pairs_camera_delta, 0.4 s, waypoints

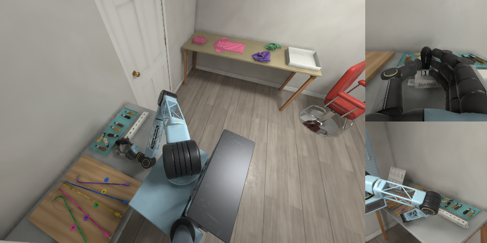R -485 179 990, -88 -40 26, 48 -72 50, 20, tips 0 -23 176, 30 21 178, 0 20 178, -30 19 178. Base. Camera 969, 0 -57 -82

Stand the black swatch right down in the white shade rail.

position x=+3 y=-1 z=+0 rotation rx=+0.0 ry=+0.0 rz=+0.0 grip=+2 thumb thumb_x=+0 thumb_y=-1 thumb_z=+0 index index_x=+0 index_y=+1 index_z=+0 middle middle_x=+0 middle_y=+1 middle_z=+0 ring ring_x=+0 ring_y=+1 ring_z=+0 | base forward=+0 left=+0 turn_left=+0.0
